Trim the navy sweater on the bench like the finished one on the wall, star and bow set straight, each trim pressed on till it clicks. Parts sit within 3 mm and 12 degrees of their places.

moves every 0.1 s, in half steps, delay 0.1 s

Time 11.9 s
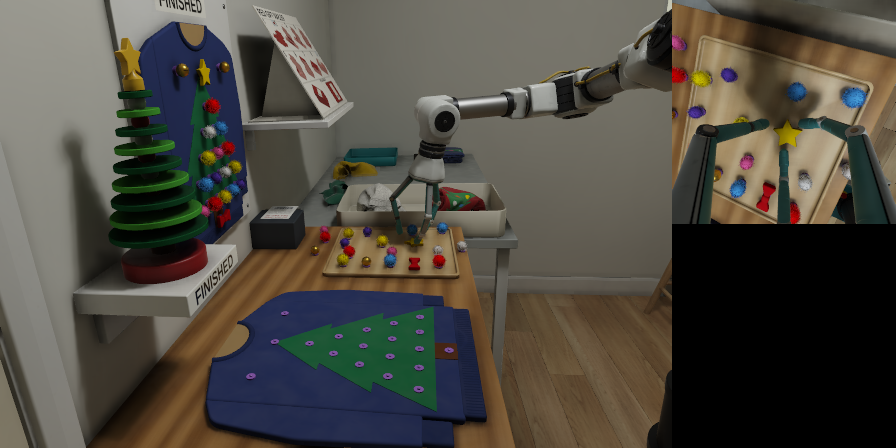C519 R545607534481598508591521463051t500468699i528516699m472516699e645529551

hold
hold
R502508496500496500500
R504518494500494500500t500502500i498499500m502499500
R504522494500494500500i497499500m503499500
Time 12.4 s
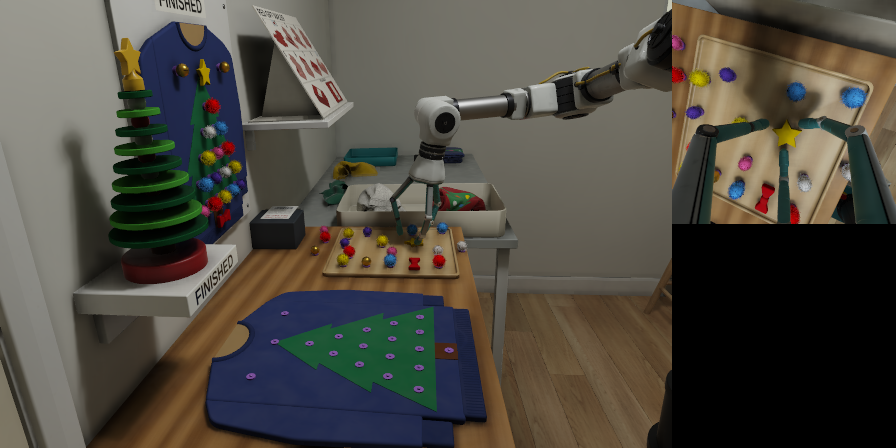C519 R545607534481598508591521464051t500468699i528516699m472516699e645529551

R502516496t500507498i491495498m509495498
Rt500500501i500500501m500500501
Rt500505499i495497499m505497499
Rt500499501i503502502m497502502
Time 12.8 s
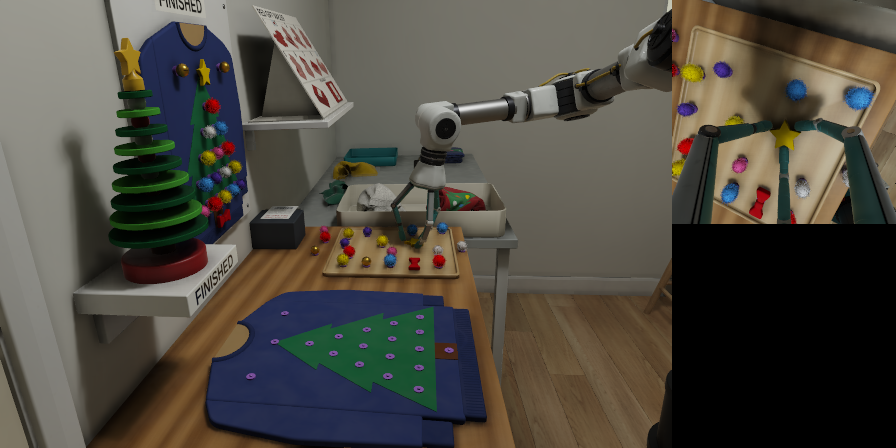C519 R545610534481598507592521466039t500473699i522513698m478513698e645530550

Rt500504500i498499501m502499501
Rt500503501i498499501
Rt500504501i497498501m503498501
Rt500505500i496498500m503498500
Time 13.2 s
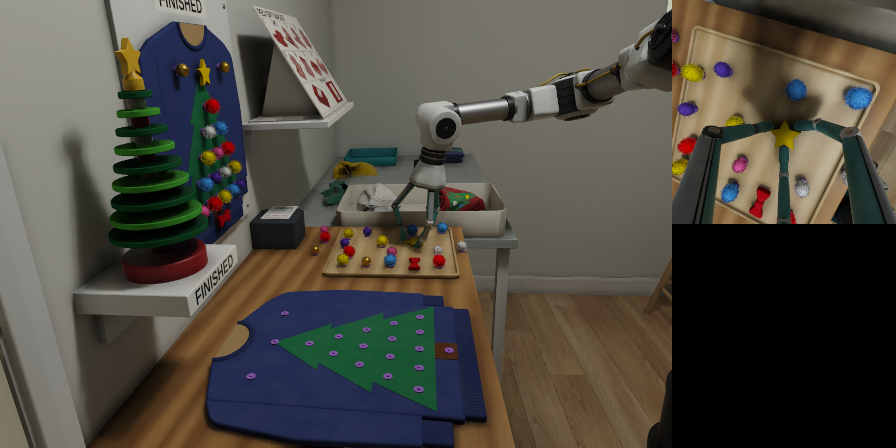C519 R545610534481598507592521466035t500476699i521512699m479512699e645530550

Rt500506499i496498500m500500501
Rt500501499i495498500m499501500
Rt500505498i495497498m506496498
Rt500510497i489494496m514492496
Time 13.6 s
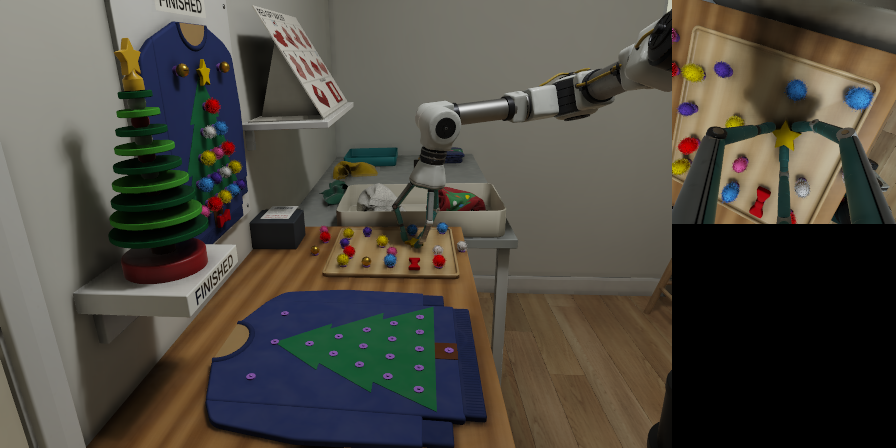C519 R545610534481598507592521466031t500478700i518510700m480512699e645530550

Rt500514496i484492494m520489494
Ri485494495
Ri485496495
Rm517490494
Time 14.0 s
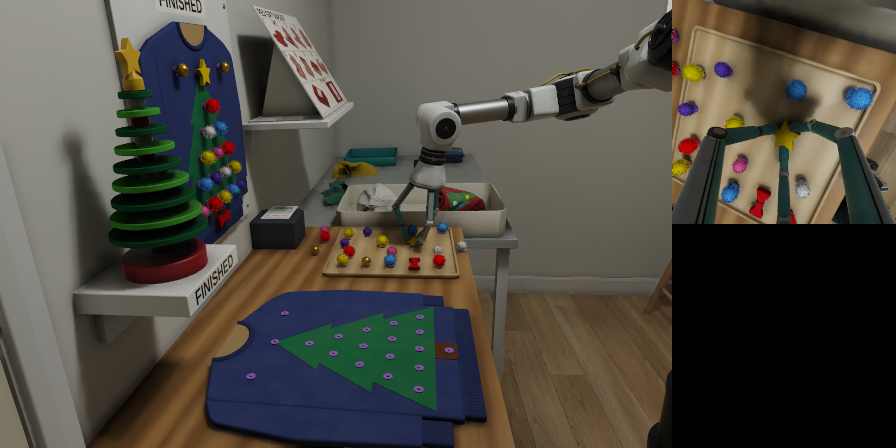C519 R545610534481598507592521466025t500483698i515507698m481511699e645530550

Rt500509498i485497496
hold
hold
R502478496i485498495
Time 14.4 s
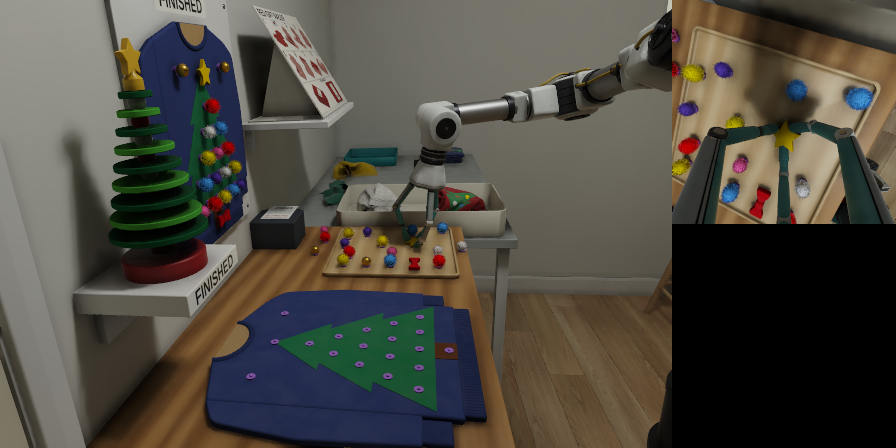C519 R545610534480598507592521466024t500483698i515507698m481511699e645530550

R498454492
R484428473
R467418452t500506498i485500496
R449432423
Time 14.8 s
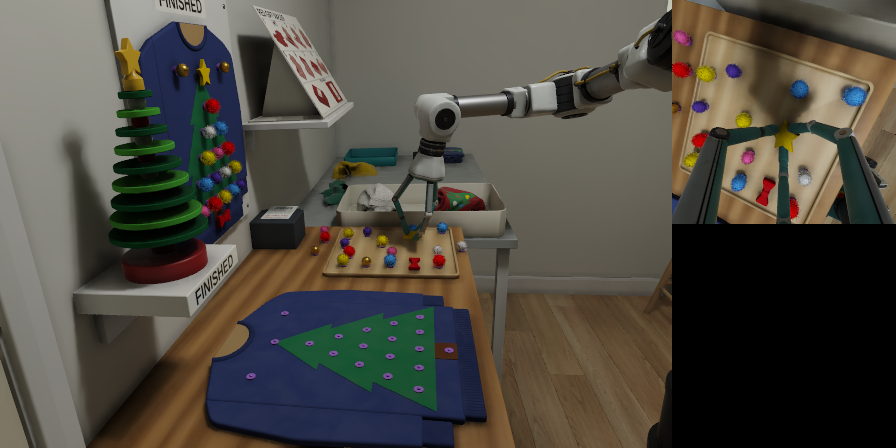C519 R544603532481598507592521466022t500485698i514506698m479511699e644529551

R434454404500498500500i485501496m519490494
R422474391
R419486385e387570445
R419494383t499504499i486501496m521490493
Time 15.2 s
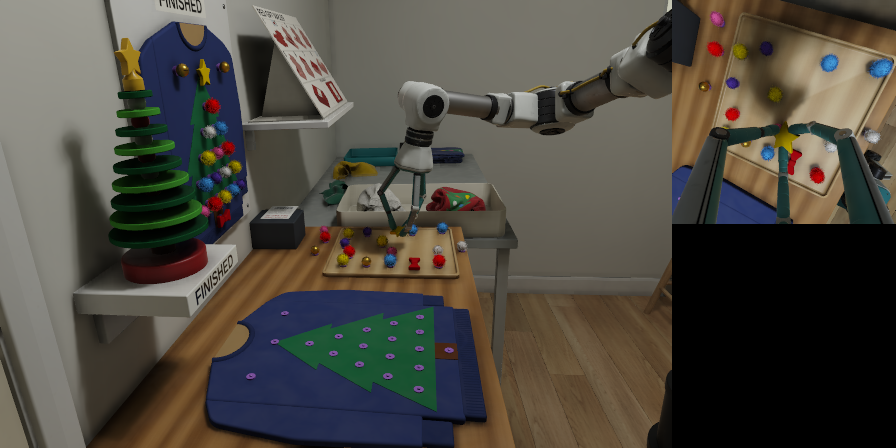C519 R533596517481598507592521467022t500486698i513507698m478511699e631537546

R419496383
R419496383
R419496383
R419498383
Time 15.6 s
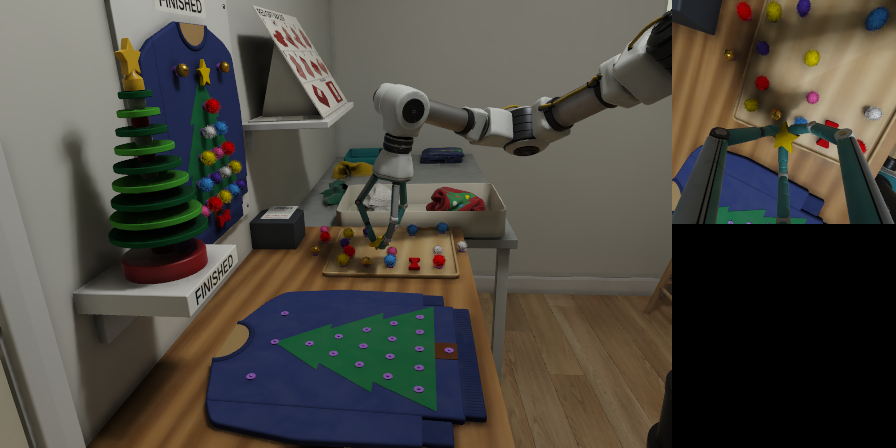C519 R519596498481598507592520467023t500486698i513507698m478511699e611546536

R419498385500498502500t499503499m522491493
R419498383e402502422
R419496383e404486426
R419496383
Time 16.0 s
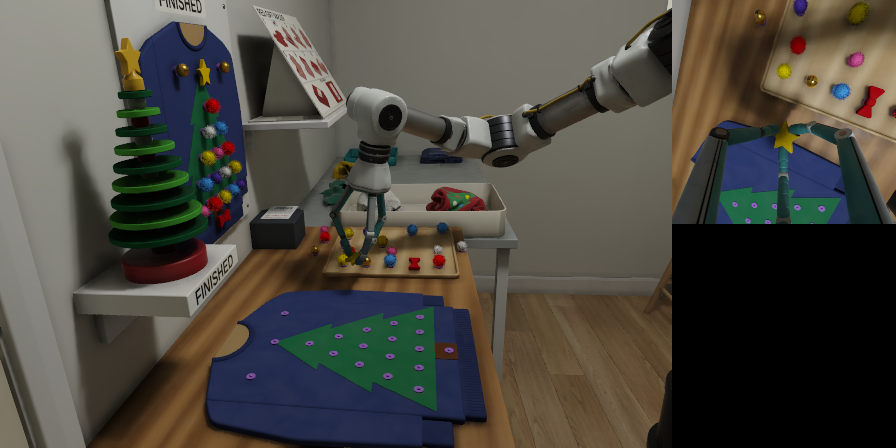C519 R506596480481598507592520468023t500486698i513507698m479511699e594549523

R419496385
R419498385
R421498383500498502500t499503499m523492492e417468409
R421498383e420460403
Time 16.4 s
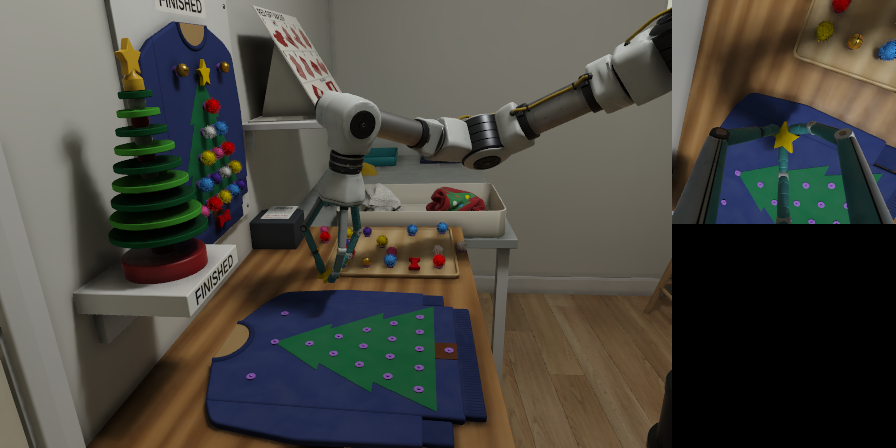C519 R494596463481598507592520468023t500486698i513507698m479511699e579546508

R421496385t499503499e424460395
R421498387t499502499
R422504389t499502499
R432512402500498500500t499502499
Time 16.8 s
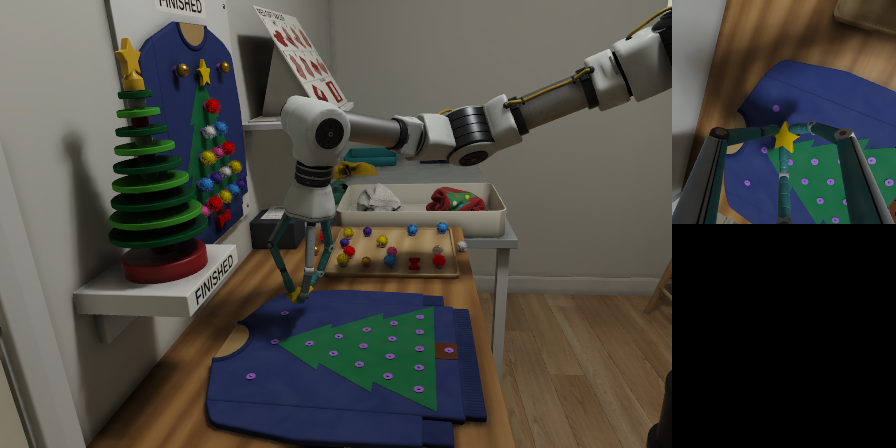C519 R478596442481598507593520468023t500486697i513507698m479512699e566540491

R445520419t499502500
R463526446t499502500
R480532469t499503500
R493522486t499502499
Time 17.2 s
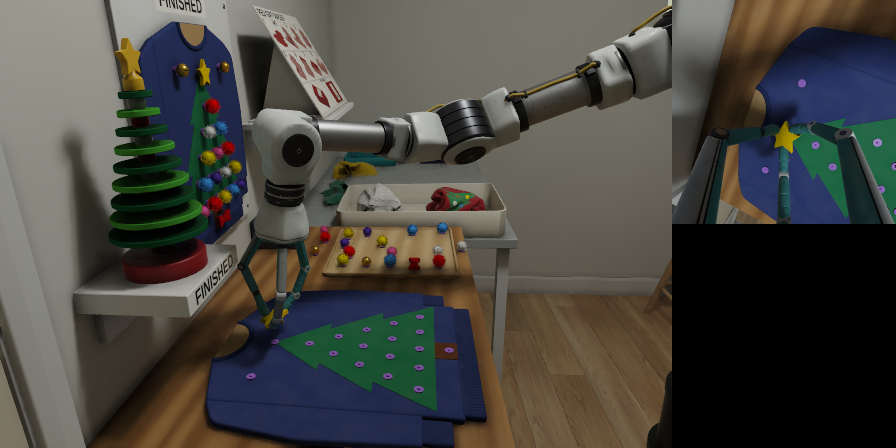C519 R469600430482598507593520469022t500487697i515509698m481510698e559535474

Rt500506497i486491494m517493495
R502502496t500505498i485490494
R502500498
Ri482496495
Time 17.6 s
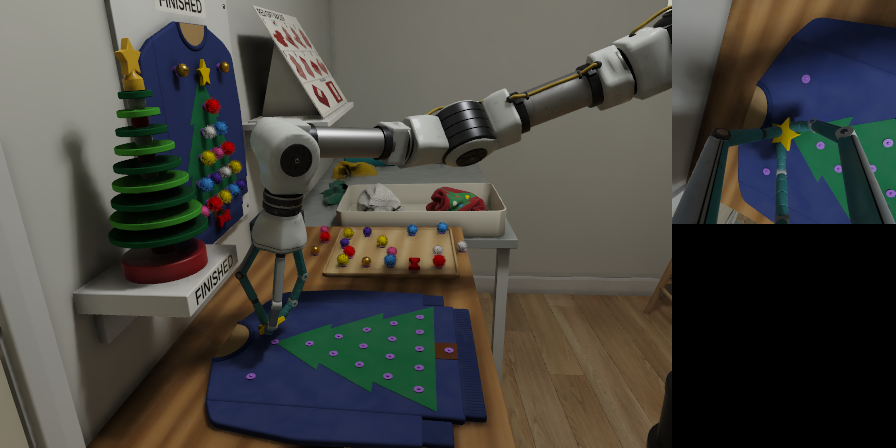C519 R469603429481598506593520469017t500491695i517506698m483505697e559536472

Ri482497495
hold
R502498498502498500500t500501500i482497494
R504498496502488500500m517497495
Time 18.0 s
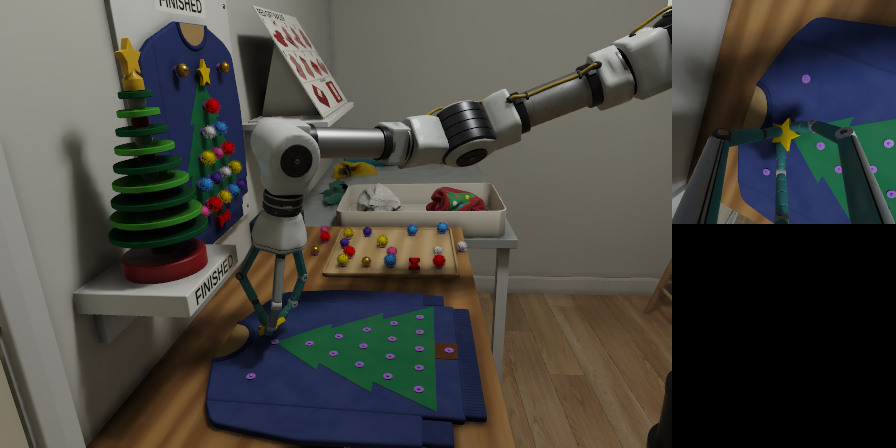C519 R469603429481598506593520469017t500491696i516507699m482505698e559536472

R508498494500478502500i482497494
R510500495500470502500
R510502495500468500500
R508508496500476500500m518498495
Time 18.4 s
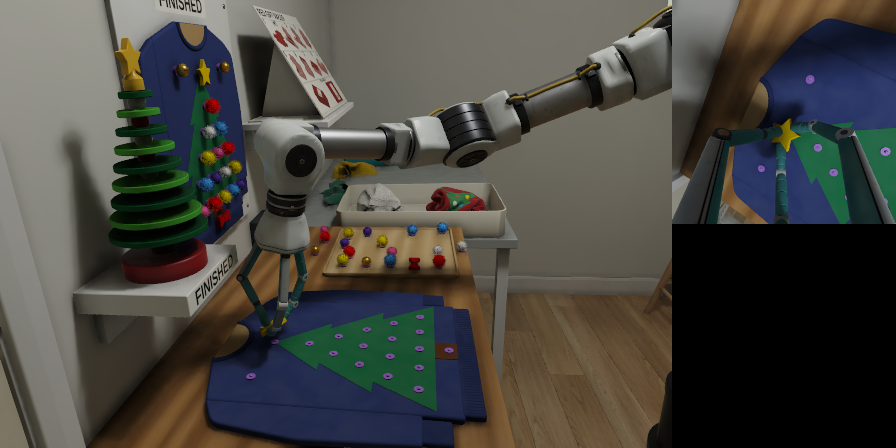C519 R469603428480598504596521481017t500491696i516508699m482504698e559537474

R506516496i482497494
R504520496
R502520498
R502514498i482496494
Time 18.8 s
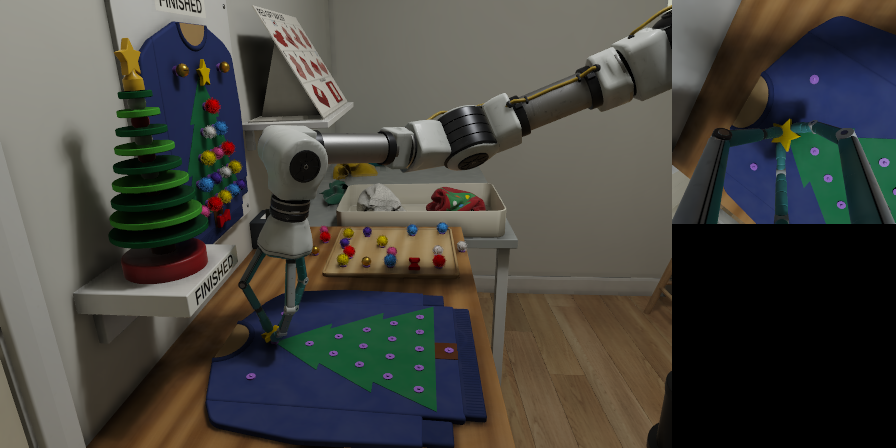C519 R470605428479598503597521488017t500491696i516509699m482505698e560538475

R502510498i486497496m514498496
R502506498i495499499m505499499
Rt500499500i501500500m499500500
Ri501501500m499501500
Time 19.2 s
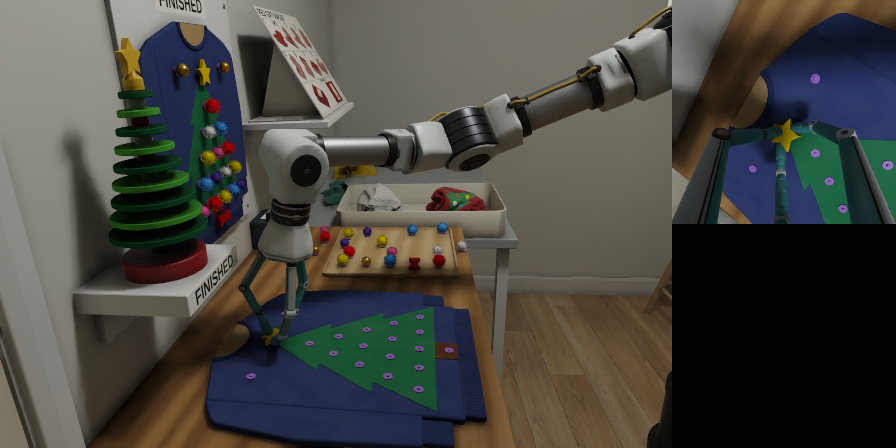C519 R470607428479598502597521488018t500491696i516509699m481505698e560539475

Rt500498500i501501500m499501500
Rt500497501i502502500m499502500
Rt500491501i505503500m496504500
Rt500483503i508505500m493508501
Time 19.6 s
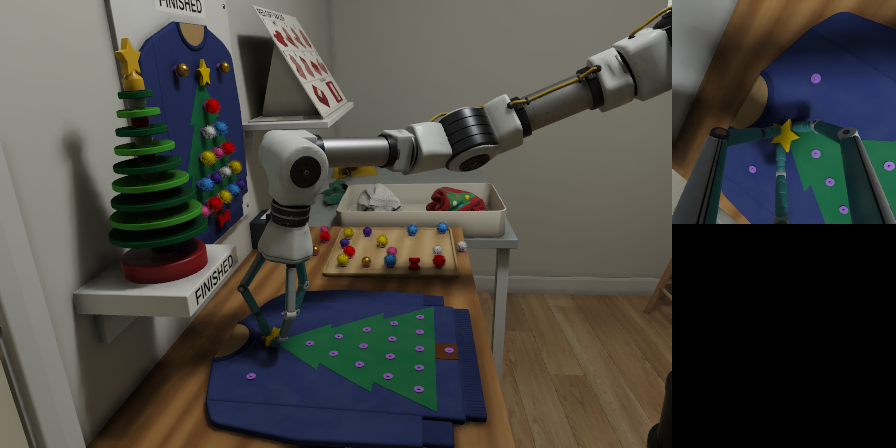C519 R470607428479598502597521489024t500488696i519511699m479506698e560539475

Rt500480504i505503501m495507501
Rt500489503m499504501
Rt500498500
Rt500502500m501501500
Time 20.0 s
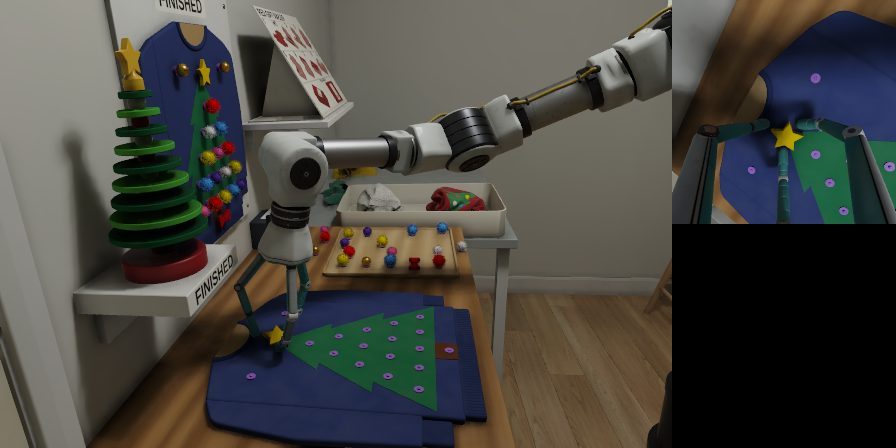C519 R470608428479598503597521488047t500468700i525514700m474514699e561539475

Rt500502500
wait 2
R504490498500506500500t500498500i503502500m498501500
R504484500500514500500t500497500m497502500
R506480500500520500500
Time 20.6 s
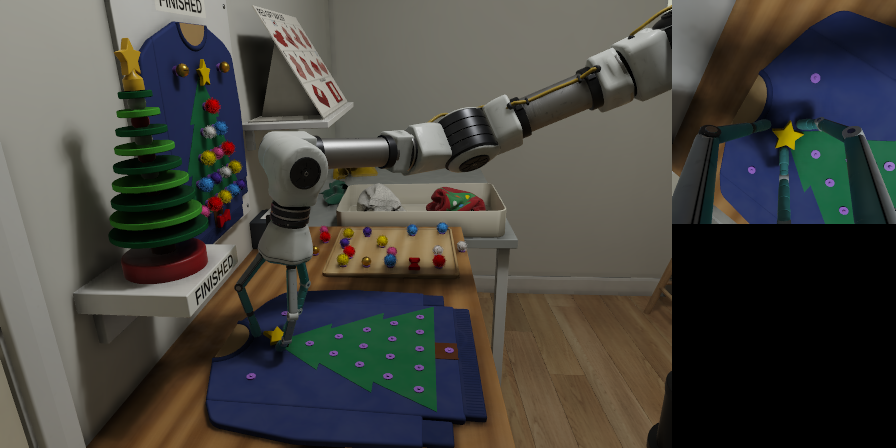C519 R470608428479598503597521488045t500471700i525514700m475515699e561539475

R506480500500520500500
R504484498500514500500
hold
R502494498
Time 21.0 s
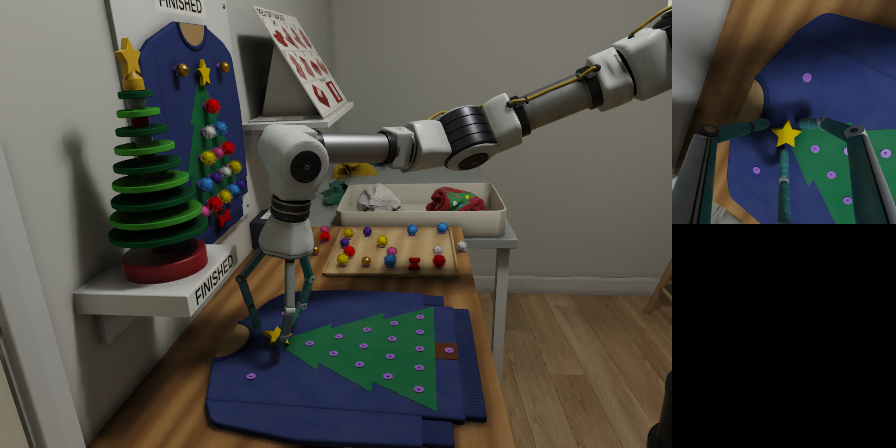C519 R471605428480598504595521479052t500468700i528516700m472516699e560538475

R502496498502502500500
hold
hold
hold
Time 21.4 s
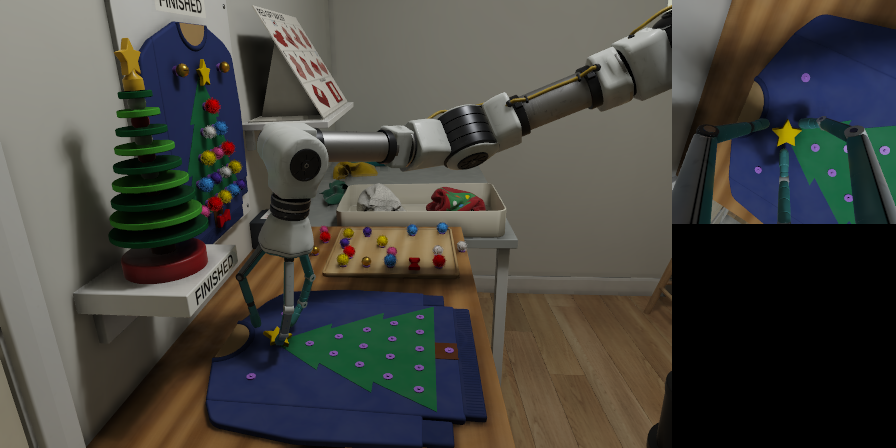C519 R471604428480598505595521476052t500468700i528516700m472516699e560538475

R504510498500498500500
R506520498t500503500i497498500m502499500
R508522498t500503499i496498499m503498499
R504514498t500507498i490495497m509495498
